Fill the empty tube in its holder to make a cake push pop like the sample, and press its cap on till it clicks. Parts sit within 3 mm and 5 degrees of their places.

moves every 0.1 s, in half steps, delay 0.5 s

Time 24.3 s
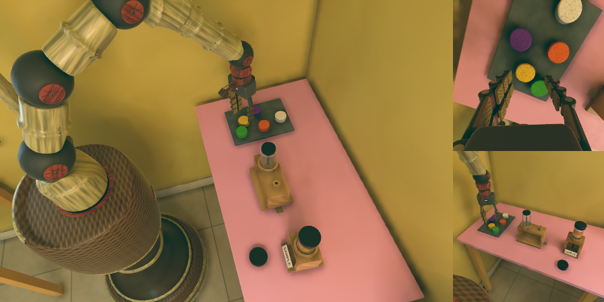C557 R495738443500600499568500427060e437591401

R500534497500500500479
R499540496
R499526499
R497512497
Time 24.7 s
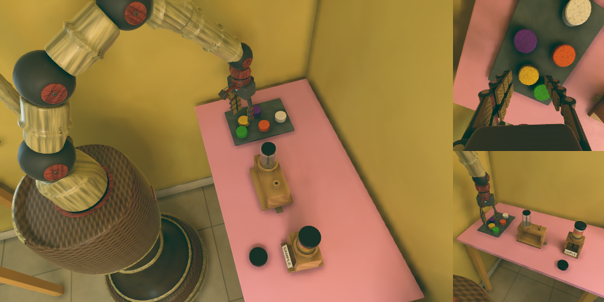C557 R495739444500600500569500427060e437591401

hold
hold
hold
hold
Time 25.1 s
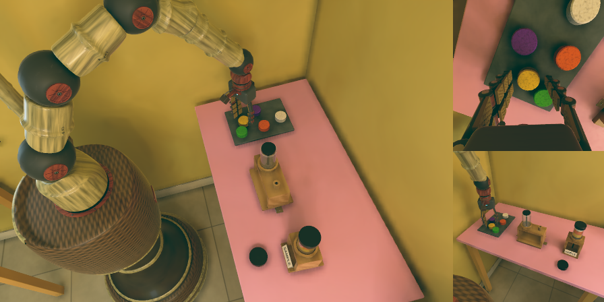C557 R495746444500600500569500427060e440596403

R499498499500500500497
hold
R499498499500500500496
R499498499500500500509e511502506
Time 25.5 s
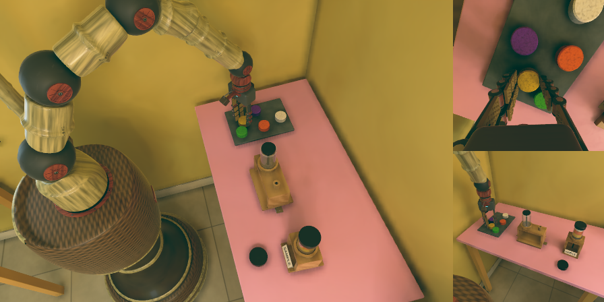C557 R495746444500600500569500427040e440596403

R500496497500500500490e510504507
R500498497500500500510e508506506
Re507508504
R497498497
hold
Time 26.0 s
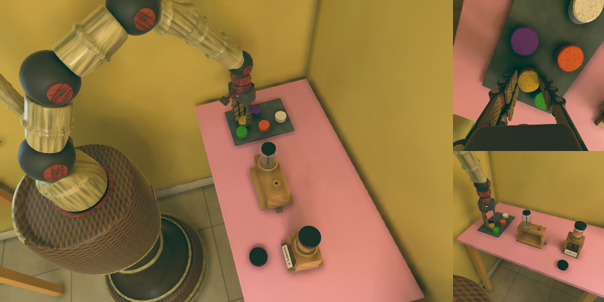C557 R495746444500600500569500427039e440596403

R497494497501500499497
R497494497
hold
hold
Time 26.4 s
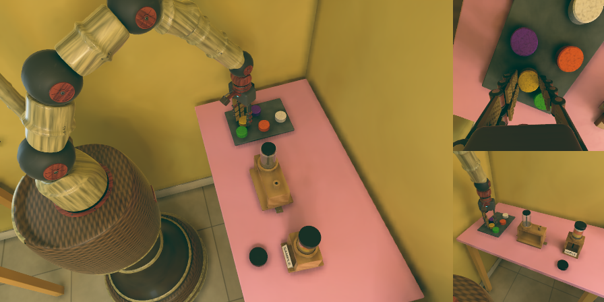C557 R495747444500600499569500427040e441596404

hold
hold
R500496497500500500497
hold
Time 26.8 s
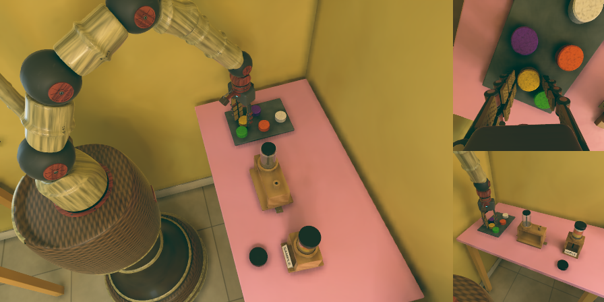C557 R495746444500600500569500427048e440596403

R497496497500500500490
hold
R499496499500498500505
hold
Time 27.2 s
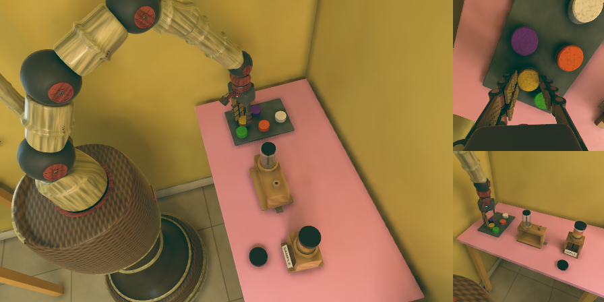C557 R495746444500600500569500427039e440596403

R500498497500500500505
hold
hold
hold
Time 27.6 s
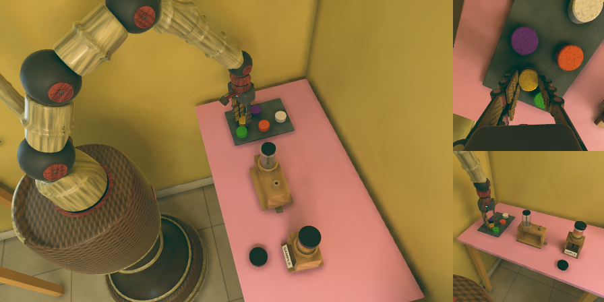C557 R495746444500600500569500428034e440595403

hold
hold
R499496499
hold
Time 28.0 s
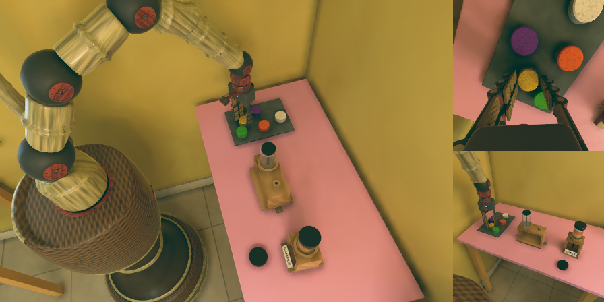C557 R495746444500600500569499428041e440596404

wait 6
R497488497
R497476497
R499456499
R500444497
R500458497
hold
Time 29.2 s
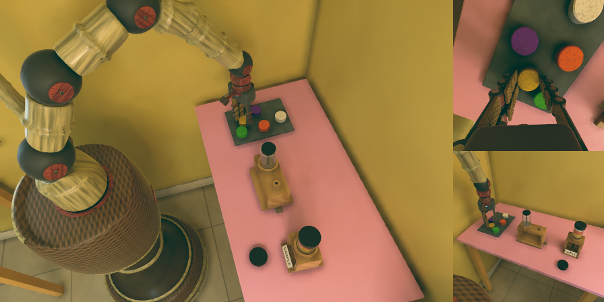C557 R495746444500600500569499428040e440596404

hold
R500498500
hold
hold
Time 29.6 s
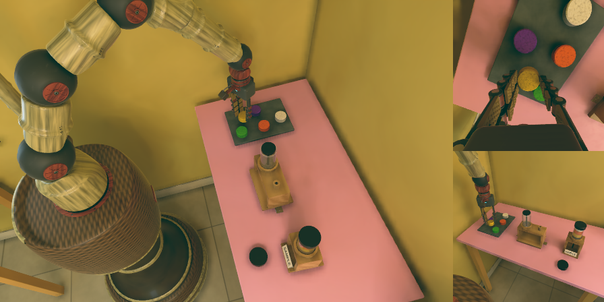C557 R495738444501600500569499428040e438591402

hold
hold
R501472493
R503446486
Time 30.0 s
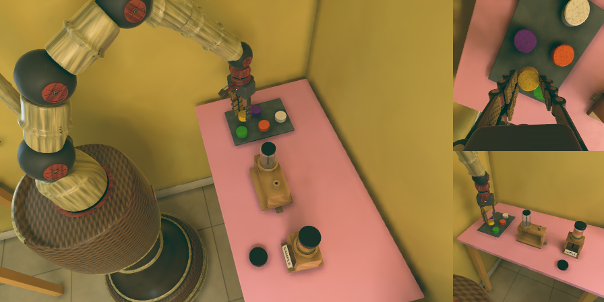C557 R495738444500600500569500428040e437590401

R510420465
R516412442501502501500
R523410424501510501500
R525416415500520500500
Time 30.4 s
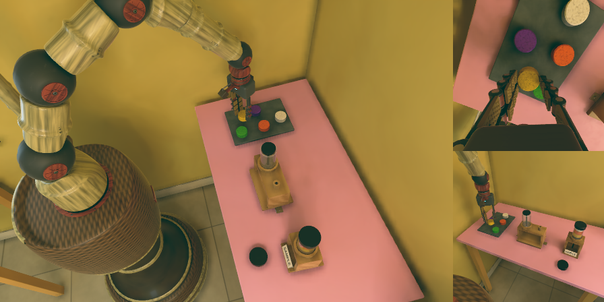C557 R494737444500600500569500428040e437590401

R525424410499526501500
R528428407499530501500
R528434404499532501500
R528438401497532500500
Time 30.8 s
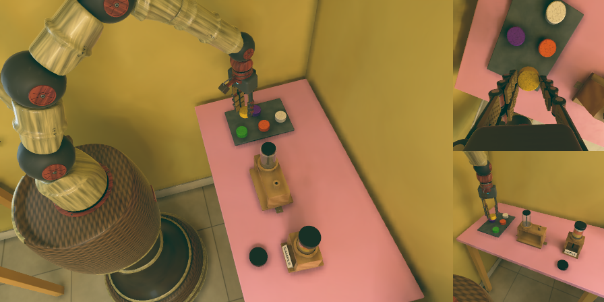C557 R498720433500600501567500426040e432579391

R531442398497532500500
R531446395499530499500
R531456395500526500500
R528470398499520501500
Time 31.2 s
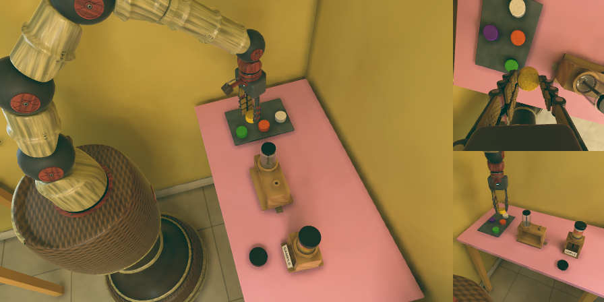C557 R503707417500600501554501416040e429573382

R523492421499512501500
R516510451
R507512479
R500504494
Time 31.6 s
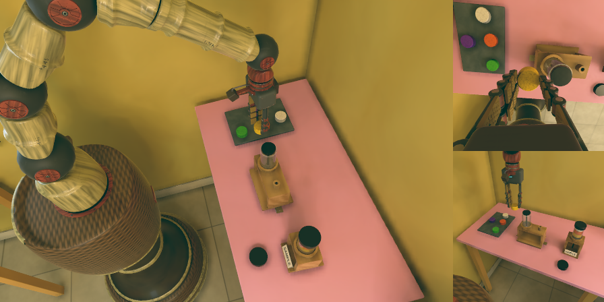C557 R510696397500600501534500406040e427568371

R497498500499500499500
hold
hold
R497504500
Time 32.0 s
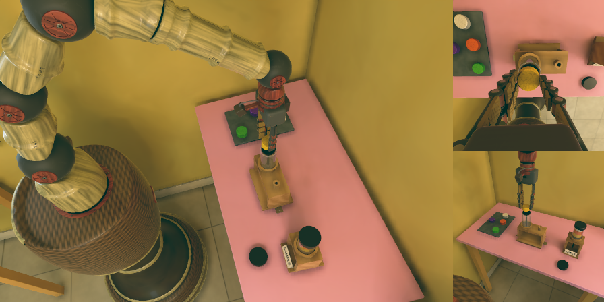C557 R514695383499600501527501404040e428567365

R497514500
R497520500
R497522500
R499522499
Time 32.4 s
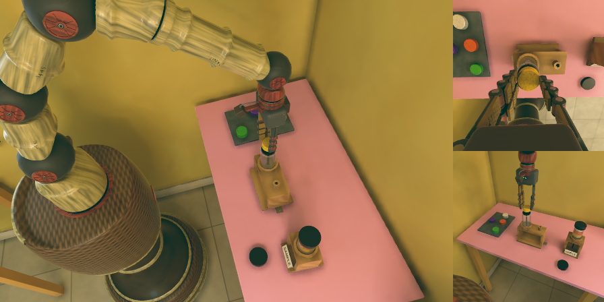C557 R514696383500600500527500404040e429568365

R497524497500500500512
R497518497
hold
hold
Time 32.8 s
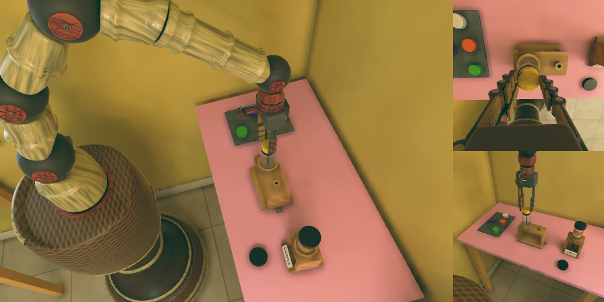C557 R514700383500600500527500404040e430569365

hold
hold
hold
hold
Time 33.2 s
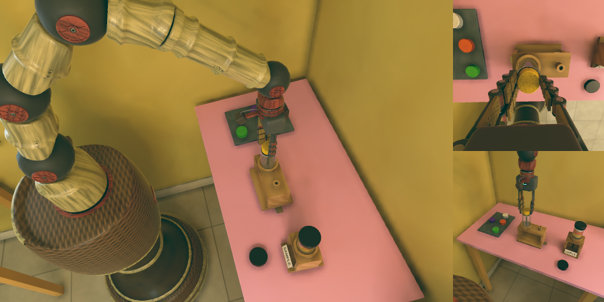C557 R514703383500600500527500404040e432570365

hold
hold
hold
hold
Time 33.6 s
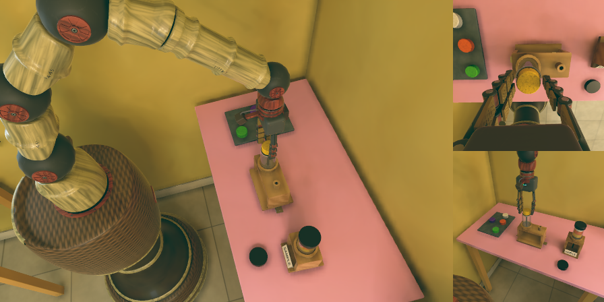C557 R514703383500600500527500404052e432570365

R499498501
hold
hold
R499498499
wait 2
R499484499
R499464499
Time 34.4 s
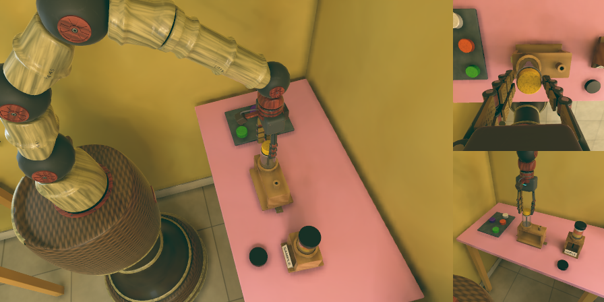C557 R514704383500600500527500404052e432570366

R496456510
R492466525
R489488537
R490506538
R492518525
R496524510
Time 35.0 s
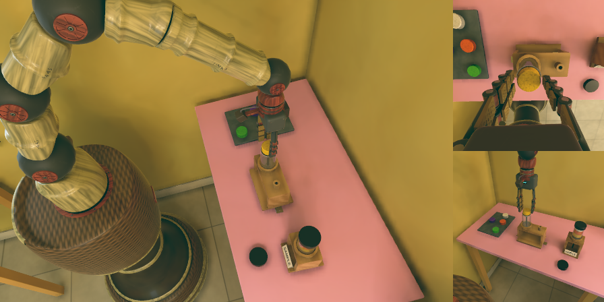C557 R514699384500600500527500404052e430569365

R497524500
R497528497
R497530497
R497530497
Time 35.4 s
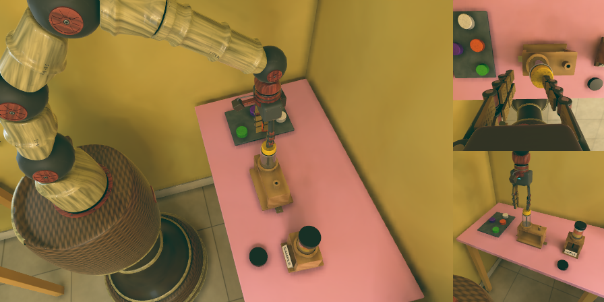C557 R512698391500600500527500404052e429568368

R497524497
hold
hold
hold
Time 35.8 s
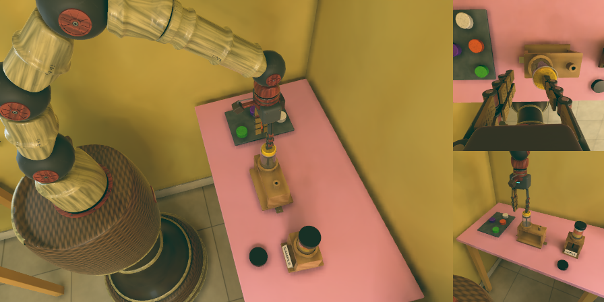C557 R512703391500600500527500404052e431570369

R497480497500500500508
R499460501
R500452517501502499500
R499468538
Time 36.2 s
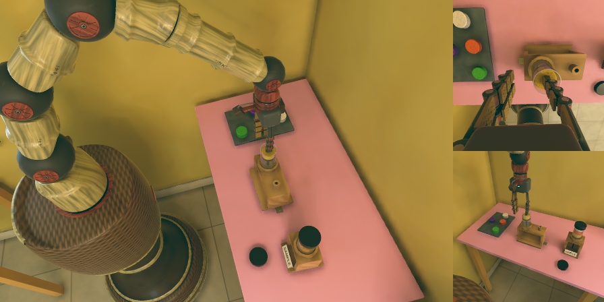C557 R512707391500600500527500404052e433572370

R501498564500504500500
R504526581
R506550588500504500500
R506558585
R503564579501504499500
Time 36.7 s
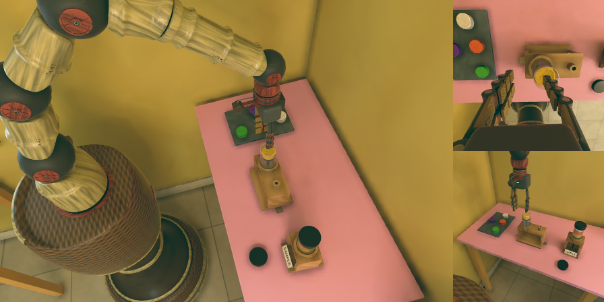C557 R512702393500600500527500404057e430570369

R501566575501504499500
R501572572501504499500
R504576569501504499500
R504578561
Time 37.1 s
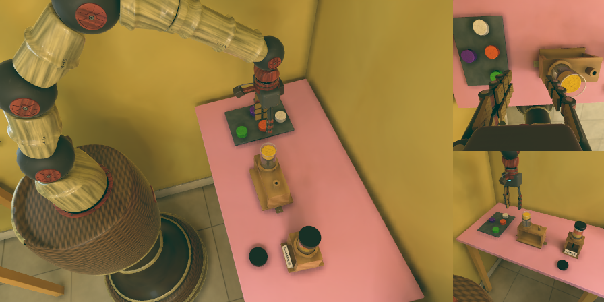C557 R513706408500600499525499403060e434574377

R501576552503504500500
R500564534
R500546517
R500522503
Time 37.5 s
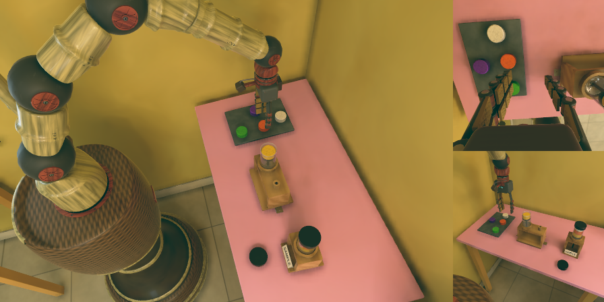C557 R514720424500600499522499402060e441584388

R499506499501502499500
hold
hold
R499516499
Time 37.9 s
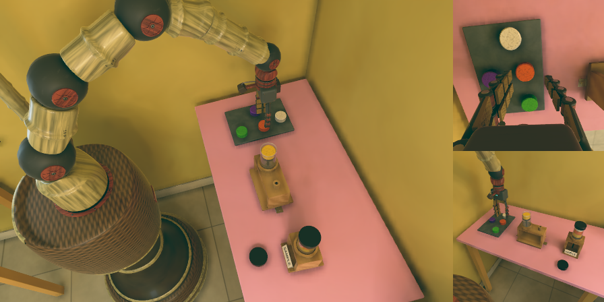C557 R515736436499600499519499402060e447596397

R496532499501500499480
R496538499
R499526499
R499512499
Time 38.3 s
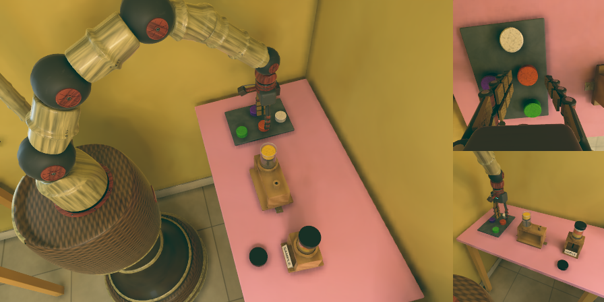C557 R515739437500600500518500402060e448598398

hold
R499496499
hold
R497496497500500500497
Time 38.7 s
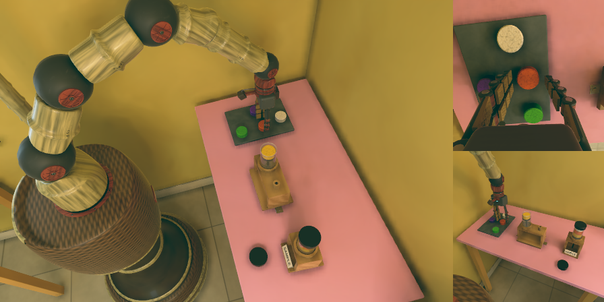C557 R514745437500600500518500402060e449601399

hold
R499496499500500500496
R500496497500500500509
hold
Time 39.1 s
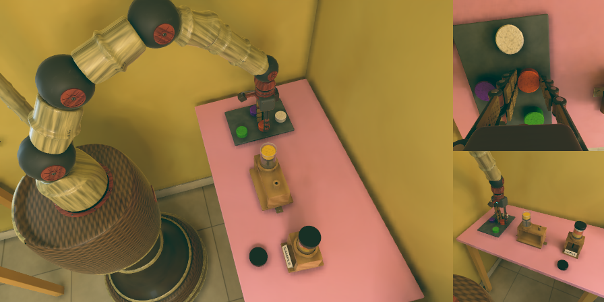C557 R514747437500600500518500402041e450602399

hold
R499496499500500500490
R499498499500500500510
hold
hold
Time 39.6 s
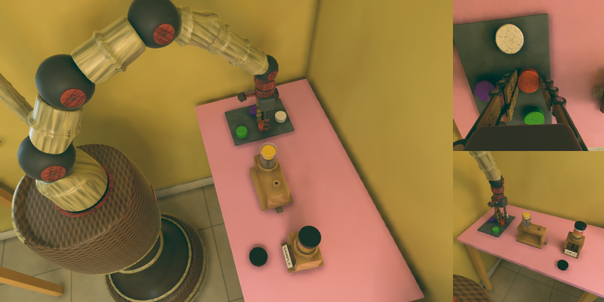C557 R514747437500600500518500402040e450602399

hold
hold
hold
R497494497500500500494
hold
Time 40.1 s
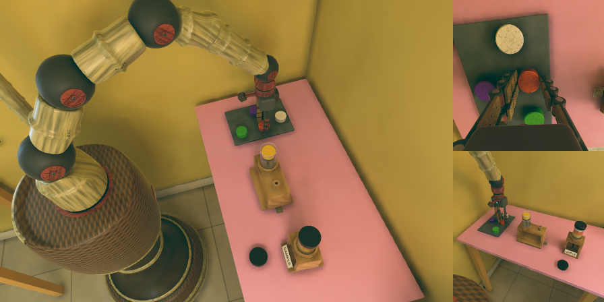C557 R514747437500600500518500402040e450602399

hold
R500498497
hold
hold
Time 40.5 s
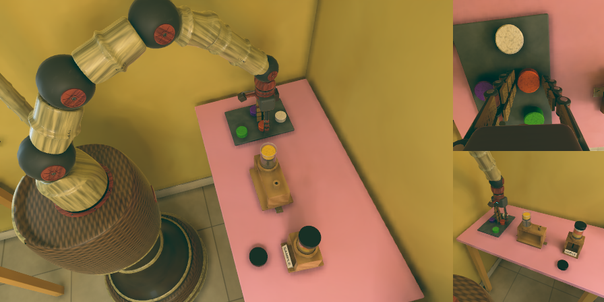C557 R514747437500600500518500402050e450602399

hold
hold
hold
hold
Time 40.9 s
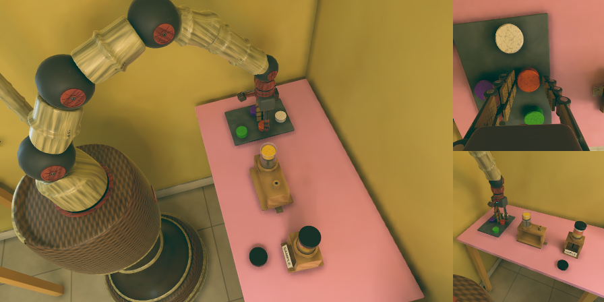C557 R514747437500600499518499402049e450602399

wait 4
R499494499
R499488499
R499476499
R497458497
R497446497
R500458497
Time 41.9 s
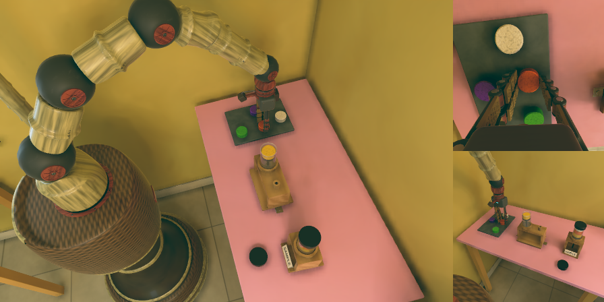C557 R514747437500600499518499402040e450602399

R500482497
hold
hold
hold
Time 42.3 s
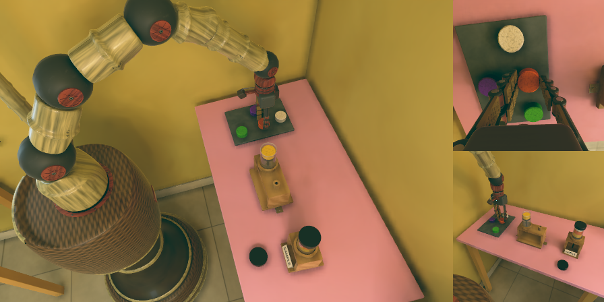C557 R514741437500600499518499402040e449600398

R497494497
R496494496
R497494497
R497494497
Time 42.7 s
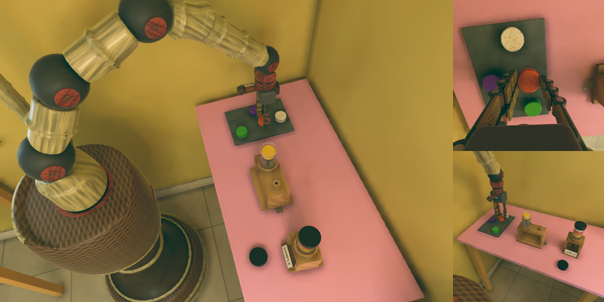C557 R514738437500600499518499402040e447597397

hold
hold
hold
R499476496
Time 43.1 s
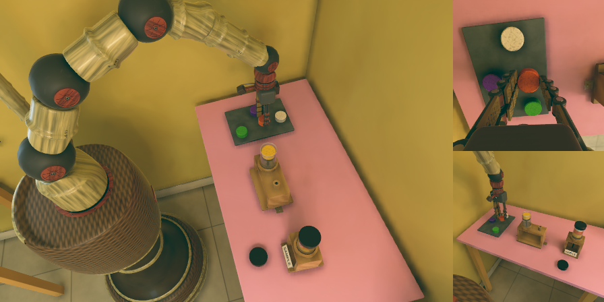C557 R514738437500600499518499402040e447597397

R499452493
R501424482
R497412466
R499406448
R499412434
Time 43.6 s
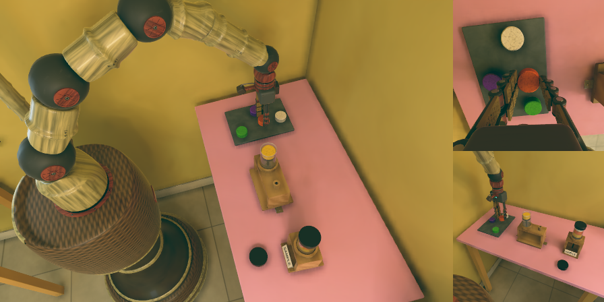C557 R514737437500600499518499402040e447597397

R500422424
R499430417
R499438411
R499444405
